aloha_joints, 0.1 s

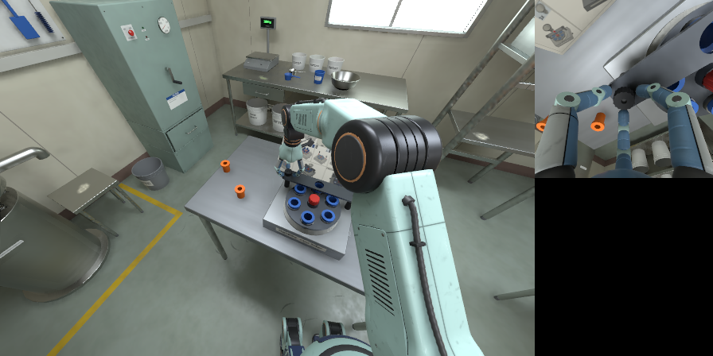R joints -16 37 71 -3 63 -165, 570 165 166, 1 0 -100, -100 -3 -1, 41, tips 0 -28 147, 25 14 146, -25 14 146. Torso joints 260. Base. Camera 52 216 706, 66 5 -75, 7 -100 0
[-0.281, 0.653, 1.234, -0.051, 1.104, -2.873, 0.29, 0.000, -0.028, 0.147, 0.025, 0.014, 0.146, -0.025, 0.014, 0.146, 0.260, 0.000, 0.000, 0.000]

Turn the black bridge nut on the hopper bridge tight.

[-0.281, 0.653, 1.235, -0.051, 1.104, -2.872, 0.27, 0.000, -0.025, 0.147, 0.022, 0.013, 0.146, -0.023, 0.013, 0.146, 0.260, 0.000, 0.000, 0.000]
